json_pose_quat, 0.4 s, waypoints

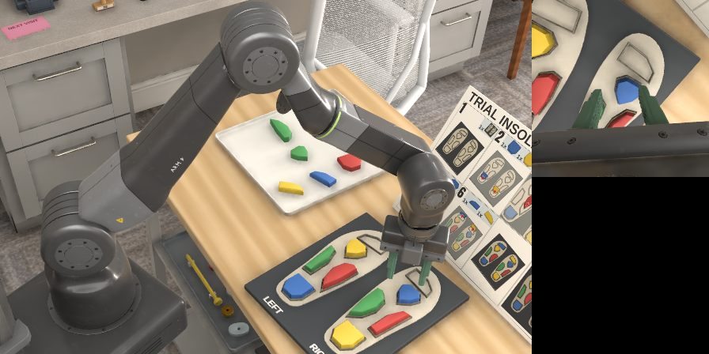R 462 -401 66, -1 0 -100, 43 -90 0, 46. Base. Camera -363 -772 1102, 56 48 -68, 66 -75 1
{"arm": {"position": [0.462, -0.401, 0.066], "rotation": [0.001, -0.976, -0.220, 0.002], "gripper": 0.046}, "base": [0.000, 0.000, 0.000]}

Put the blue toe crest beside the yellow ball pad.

{"arm": {"position": [0.510, -0.306, 0.068], "rotation": [-0.001, -0.996, 0.093, 0.002]}}
